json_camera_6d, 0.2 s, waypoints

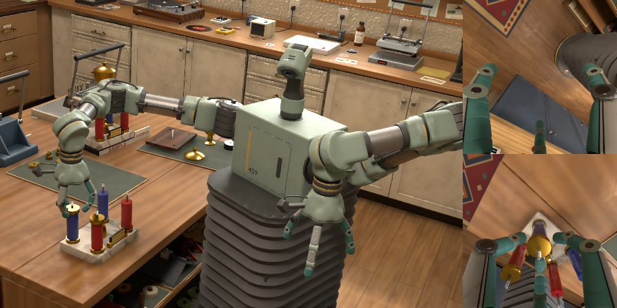R -445 151 1702, -9 91 41, 30 -37 88, 50, tips 0 -34 146, 28 16 146, -28 16 146. L 182 210 1315, -9 91 42, -68 -36 64, 142, tips 0 82 147, 71 -41 147, -71 -41 147. Base. Camera 1019, 9 -91 -41
{"right": {"position": [-0.445, 0.151, 1.702], "rotation": [-0.951, -0.201, 0.234, 0.295, -0.372, 0.880], "gripper": 0.050, "thumb": [0.000, -0.034, 0.146], "index": [0.028, 0.016, 0.146], "middle": [-0.028, 0.016, 0.146]}, "left": {"position": [0.182, 0.210, 1.315], "rotation": [-0.725, 0.226, -0.651, -0.683, -0.360, 0.636], "gripper": 0.142, "thumb": [0.000, 0.082, 0.147], "index": [0.071, -0.041, 0.147], "middle": [-0.071, -0.041, 0.147]}, "base": [0.000, 0.000, 0.000]}

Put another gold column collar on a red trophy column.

{"right": {"position": [-0.446, 0.107, 1.698], "rotation": [-0.951, -0.204, 0.233, 0.295, -0.370, 0.881], "gripper": 0.052, "thumb": [0.000, -0.034, 0.146], "index": [0.030, 0.017, 0.147], "middle": [-0.029, 0.017, 0.147]}, "left": {"position": [0.182, 0.210, 1.315], "rotation": [-0.725, 0.225, -0.651, -0.683, -0.360, 0.636], "gripper": 0.142, "thumb": [0.000, 0.082, 0.147], "index": [0.071, -0.041, 0.147], "middle": [-0.071, -0.041, 0.147]}, "base": [0.000, 0.000, 0.000]}
